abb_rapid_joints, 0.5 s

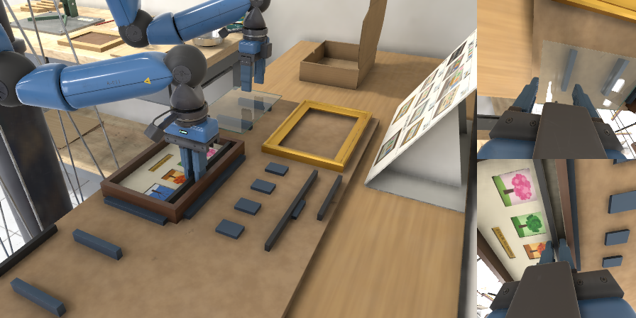R joints -25 16 85 0 -101 -65, 493 -22 50, 0 0 -100, 100 0 0, 14. L joints 29 7 102 4 -111 -28, 421 390 78, 0 -8 -100, 0 -100 8, 69. Torso joints 784. Base. Camera 886 -563 515, -40 74 -55, 88 47 -2
T_ROB_R: MoveAbsJ [-25.2,16.2,84.7,-0.1,-100.7,-64.6], vmax, fine, tool0;
T_ROB_R: g_MoveTo 14.0;
T_ROB_L: MoveAbsJ [29.3,6.7,102.5,4.1,-111.2,-28.1], vmax, fine, tool0;
T_ROB_L: g_MoveTo 69.0;
Set_torso [784.1];
Set_base [0.0,0.0,0.0];

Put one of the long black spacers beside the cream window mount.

T_ROB_R: MoveAbsJ [-25.2,16.2,86.4,-0.1,-102.4,-64.6], vmax, fine, tool0;
Set_base [0.1,0.1,0.0];
